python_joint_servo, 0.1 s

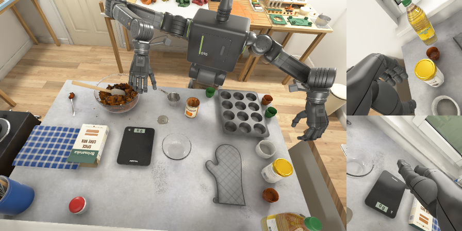R joints 131 63 -112 120 88 -66 44, 432 -228 304, 0 -1 -100, 97 26 0, 0, tips 64 96 80, 23 81 105, 5 84 111, -13 78 106, -32 68 91. L joints 42 71 -11 117 58 -103 47, 413 438 272, 0 0 -100, -90 -43 0, 42, tips 15 -19 124, 20 -76 125, 4 -75 125, -13 -76 122, -28 -77 110. Torso joints 383. Base. Camera 923 48 865, -55 -16 -82, -33 94 4
right.servo_j([2.289, 1.093, -1.958, 2.087, 1.536, -1.153, 0.761])
right.gripper.move(0.000)
right.move_thumb(0.064, 0.096, 0.080)
right.move_index(0.023, 0.081, 0.105)
right.move_middle(0.005, 0.084, 0.111)
right.move_ring(-0.013, 0.078, 0.106)
right.move_little(-0.032, 0.068, 0.091)
left.servo_j([0.728, 1.238, -0.188, 2.036, 1.017, -1.796, 0.825])
left.gripper.move(0.042)
left.move_thumb(0.015, -0.019, 0.124)
left.move_index(0.020, -0.076, 0.125)
left.move_middle(0.004, -0.075, 0.125)
left.move_ring(-0.013, -0.076, 0.122)
left.move_little(-0.028, -0.077, 0.110)
torso.move(0.383)
base.move(0.000, 0.000, 0.000)

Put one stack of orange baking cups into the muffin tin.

right.servo_j([2.291, 1.102, -1.958, 2.091, 1.536, -1.153, 0.757])
right.move_thumb(0.064, 0.095, 0.079)
right.move_index(0.024, 0.081, 0.106)
right.move_ring(-0.013, 0.079, 0.106)
left.servo_j([0.733, 1.237, -0.190, 2.043, 1.017, -1.803, 0.830])
left.move_little(-0.028, -0.077, 0.109)
base.move(0.009, 0.022, 0.001)
